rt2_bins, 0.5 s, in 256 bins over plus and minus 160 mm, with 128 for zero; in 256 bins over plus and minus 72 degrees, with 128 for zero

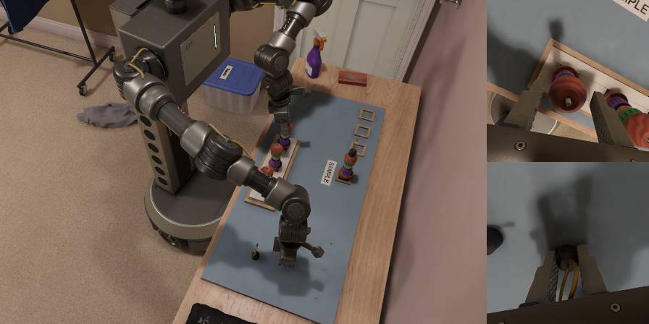R 675 -374 31, 0 1 -100, 35 -94 -1, 23. L 460 11 157, 19 9 -98, 42 -91 0, 55. Camera 825 -878 1236, -31 51 -81, 86 52 0

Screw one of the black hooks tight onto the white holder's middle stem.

0 125 131 139 128 128 128 225 129 131 134 128 128 128 128
